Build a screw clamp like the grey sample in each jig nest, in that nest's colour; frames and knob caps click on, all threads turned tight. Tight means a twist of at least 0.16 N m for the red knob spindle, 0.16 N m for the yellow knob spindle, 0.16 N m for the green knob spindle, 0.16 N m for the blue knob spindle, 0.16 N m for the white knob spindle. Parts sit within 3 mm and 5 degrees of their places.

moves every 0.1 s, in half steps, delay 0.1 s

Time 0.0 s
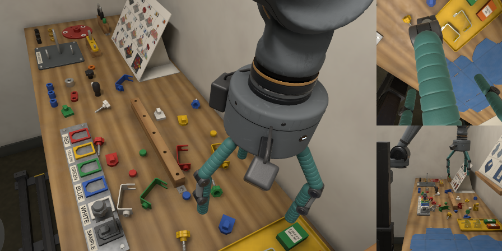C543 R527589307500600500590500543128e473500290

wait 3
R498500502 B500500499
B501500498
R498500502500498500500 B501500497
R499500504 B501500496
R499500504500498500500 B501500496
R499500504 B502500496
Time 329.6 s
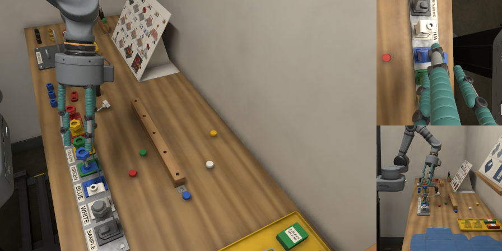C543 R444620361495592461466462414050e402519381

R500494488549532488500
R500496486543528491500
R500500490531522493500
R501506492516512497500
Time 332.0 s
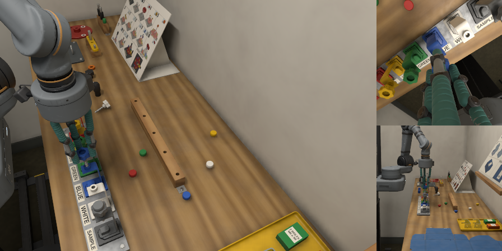C543 R443626357500600500557500418031e399516372

R500500500500540500500
R500500500500576500500
R500500498500598500500
R500500498500606500500
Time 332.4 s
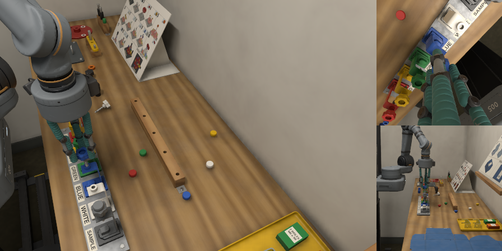C543 R443626357500600500522500402031e399516372

R500500500500610500500
R500500500500612500500
R500500500500610500500
R500500500500612500500
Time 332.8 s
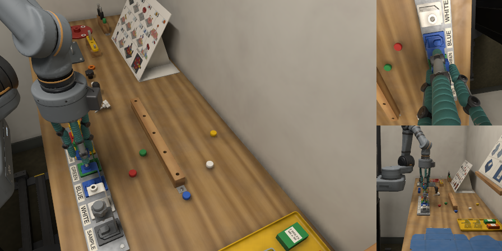C543 R443626357500600500443500418031e399516372

R500500500500612500500
R500500500500612500500
R500500500498612500500
R500500500498610498500
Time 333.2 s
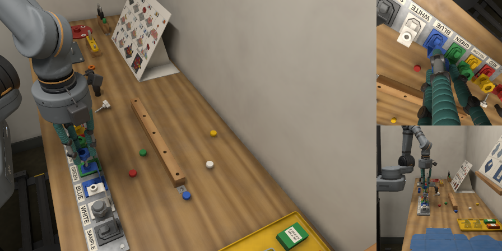C543 R443627357499600500401499486031e400516371

R500500498500610498500
R502500498500610500500
R502500498498612500500
R502500500498612500500
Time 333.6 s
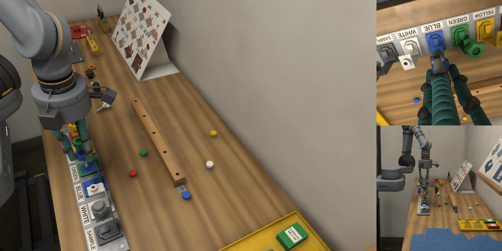C543 R443627357499600501423499564031e400516371

R500500500498612498500
R500500500498610498500
R500500498498604500500
R500500498500592500510
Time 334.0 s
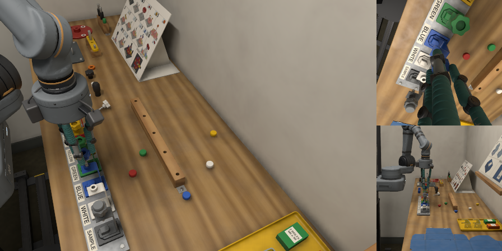C543 R443627357500600500494500600031e400516371

R500500500500558500509
R500500500498524500500
hold
hold
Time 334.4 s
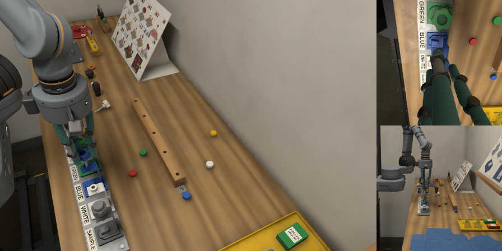C543 R443627357499600500530500595031e400516371

hold
hold
R500500500
hold
hold
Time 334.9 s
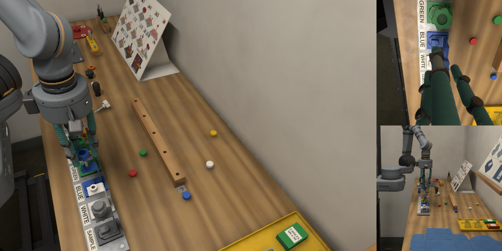C543 R443627357499600500530500595040e400516371

R500500500500458500500
R500500500500414500500
R500500500500392500500
R500500500502386500500
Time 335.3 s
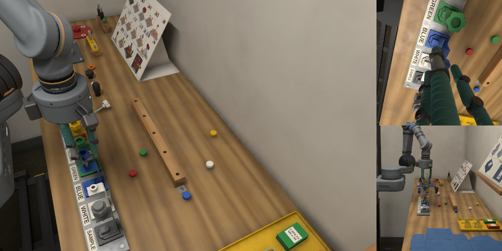C543 R443627357500600500479500598040e400516371

R500500500502380500500
R500500500500378500500
R500500500500380500500
R500500500500380500500
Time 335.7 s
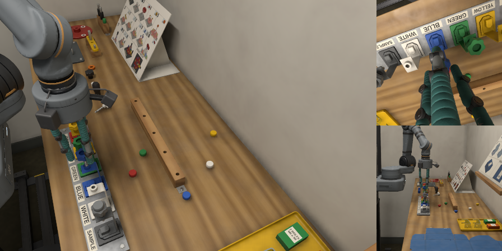C543 R443627357500600500416500554040e400516371

R500500500500380500500e496504499
R500500500500380500500
R500500500500380500500
R500500500502380502500
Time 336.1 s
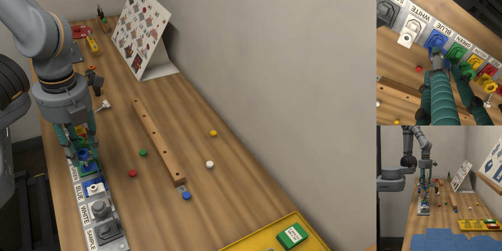C543 R443627357500600499405500468040e399516371

R500500500500380502500
R500500500500380500500
R500500500500380500500
R500500500500380500500
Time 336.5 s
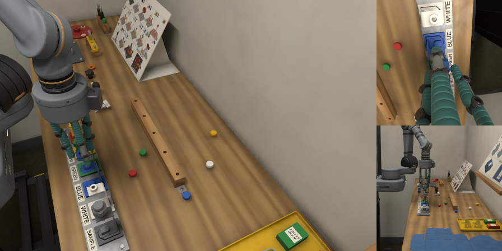C543 R443627357500600500466500406040e399516371

R500500500500382502500
R500500500500382502500
R500500500500380500500
R500500500500380500500
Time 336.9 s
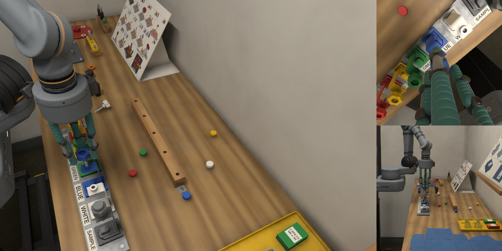C543 R443627357500600500552500414040e399516370

R498500500500386500500
R500500498500402502487
R500500500500442502500
R502500500500478500500
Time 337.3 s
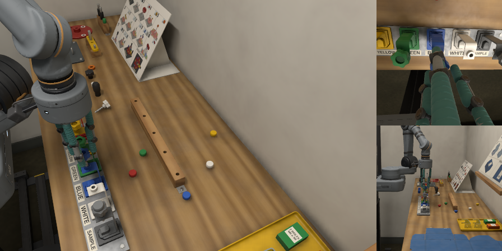C543 R443627357500600500597500477033e399516370

R500500500
Re505496507
Re503500504
R498500500500508500495e503500504
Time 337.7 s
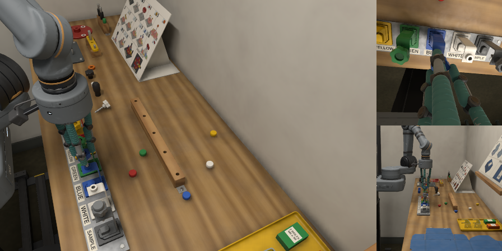C543 R443627357500600500598500479031e400516371

R502500498500542500500e495504497
R498500498500580500500
R502502498500606500500
R502500500500616500500
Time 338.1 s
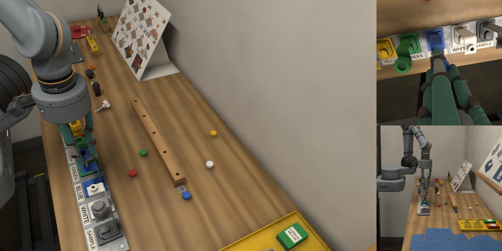C543 R443627357499600500575501433030e399516371

R500502500500618498500
R500500500500618498500
R502500500500618500500
R502500500500620500500
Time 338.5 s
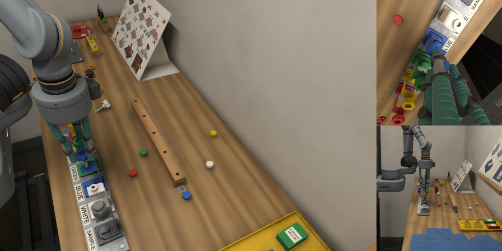C543 R443627357500600500507500400030e399516371

R500502500500618498500
R500500500498618498500
R500500500498618498500
R502500498500618500500
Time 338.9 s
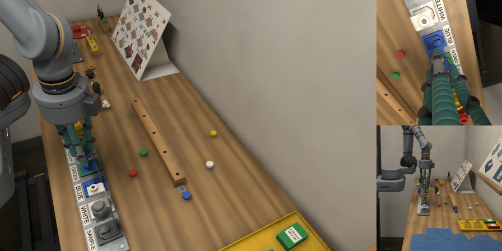C543 R443628357499600500427500431030e400516371

R502500498500618500500
R500500498498618498500
R500500500498620498500
R500500500498620498500
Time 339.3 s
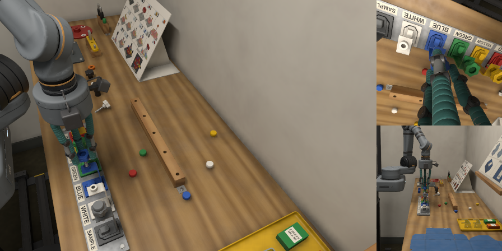C543 R443628357500600500403500524030e400516371

R500500498498618500500
R502500498500618500500
R500500500500618500500
R500500500498618500500
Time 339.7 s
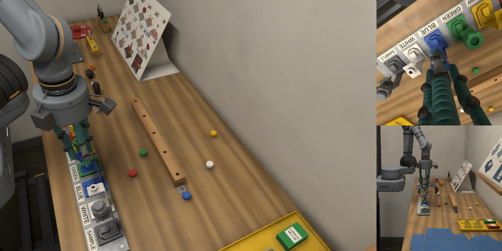C543 R443628357500600501457499590030e400516371

R500500500498612500500
R500500498498598500510
R500500498498562500500
R500500500500526500500
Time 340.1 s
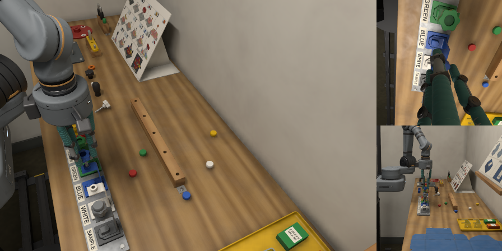C543 R443628357500600500520500598034e400516371

R500500502500506500500
hold
hold
R500500500500456500500
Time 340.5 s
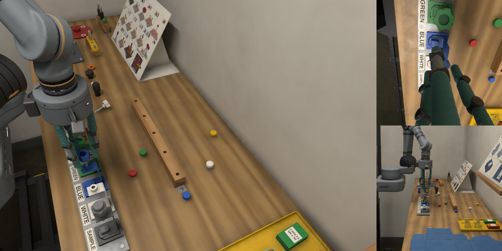C543 R443628357500600500526500597041e400516371

R500500500500414500500
R500500500500392500500
R500500500500384500500e494504499
R500500500500380500500
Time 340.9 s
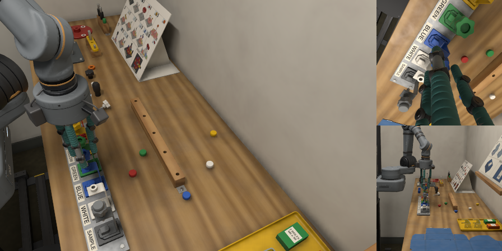C543 R443628357500600500453500588041e400517371

R500500500500380500500
R498500500500380500500
R500500500500380500500
R500500498500382502500
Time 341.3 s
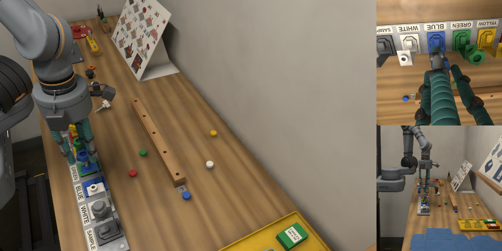C543 R443628357500600499404500530041e399517371

R500500498500380502500
R500500500502380500500
R500500502502380500500
R500500500500380500500
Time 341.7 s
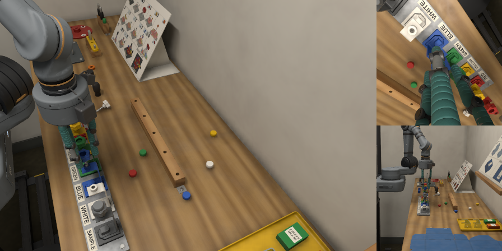C543 R443628357500600500424500435041e399517371

R500500500500380500500
R500500500500380500500
R500500500500380500500e507496507
R500500500500380500500
